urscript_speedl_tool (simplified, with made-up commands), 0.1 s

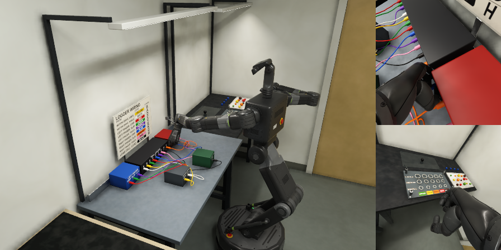R 597 928 2332, -16 99 -6, -38 0 92, 17, tips 17 24 106, 17 69 108, 6 43 74, -10 40 66, -22 39 60. L -130 1097 1989, -7 91 41, 40 -35 85, 0, tips 14 -37 104, 18 -59 107, 6 -45 62, -10 -43 56, -22 -42 50. Base. Camera 1947, 0 43 90, 100 1 0

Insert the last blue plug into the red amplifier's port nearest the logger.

right: speedl(in_tool([0.000, 0.000, 0.000, 0.00, 0.00, 0.00]), a=5)
right: rq_move(210)
right: set_thumb([0.000, 0.000, 0.000])
right: set_index([0.000, 0.000, 0.000])
right: set_middle([0.000, 0.000, 0.000])
right: set_ring([0.000, 0.000, 0.000])
right: set_little([0.000, 0.000, 0.000])
left: speedl(in_tool([0.000, 0.000, 0.000, 0.00, 0.00, 0.00]), a=5)
left: rq_move(255)
left: set_thumb([0.000, 0.000, 0.000])
left: set_index([0.000, 0.000, 0.000])
left: set_middle([0.000, 0.000, 0.000])
left: set_ring([0.000, 0.000, 0.000])
left: set_little([0.000, 0.000, 0.000])
set_base([0.000, 0.000, 0.00])
